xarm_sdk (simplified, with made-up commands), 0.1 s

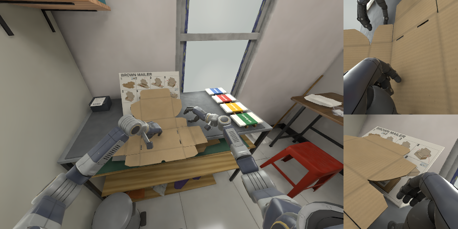R 704 -182 863, 46 54 -70, 62 36 69, 42, tips 15 18 125, 21 75 125, 4 75 125, -12 76 122, -28 77 109. L 561 46 843, 24 15 -96, -56 83 -1, 43, tips 14 -7 124, 14 -85 125, 6 -44 74, -10 -40 66, -21 -39 60. Base. Camera 116 -10 1353, 78 -9 -62, -11 -99 0
right.set_servo_cartesian([703.7, -182.3, 862.6, 135.2, -9.8, 129.9])
right.set_gripper_position(371)
right.move_thumb(15.1, 18.4, 124.5)
right.move_index(20.9, 75.4, 125.2)
right.move_middle(3.9, 75.3, 125.0)
right.move_ring(-12.4, 76.1, 121.6)
right.move_little(-27.9, 77.3, 109.4)
left.set_servo_cartesian([560.6, 45.5, 842.8, -179.6, 16.6, -145.9])
left.set_gripper_position(377)
left.move_thumb(13.6, -6.7, 123.9)
left.move_index(14.4, -84.8, 125.1)
left.move_middle(5.9, -43.6, 74.2)
left.move_ring(-9.7, -40.3, 66.3)
left.move_little(-21.3, -38.9, 59.9)
base.move(0.0, 0.0, 0.0)

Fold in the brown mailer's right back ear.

right.set_servo_cartesian([704.8, -182.3, 861.9, 135.3, -9.9, 129.9])
right.set_gripper_position(369)
right.move_thumb(15.2, 18.3, 124.5)
right.move_middle(3.9, 75.4, 125.0)
right.move_ring(-12.4, 76.3, 121.6)
right.move_little(-27.8, 77.7, 108.6)
left.set_servo_cartesian([560.6, 46.6, 832.2, -180.1, 16.1, -146.1])
left.set_gripper_position(351)
left.move_thumb(17.6, -10.7, 123.9)
left.move_index(16.0, -86.8, 125.4)
left.move_middle(6.0, -43.8, 74.7)
left.move_ring(-9.7, -40.3, 66.6)
left.move_little(-20.9, -39.6, 59.9)
base.move(0.0, 0.1, 0.0)
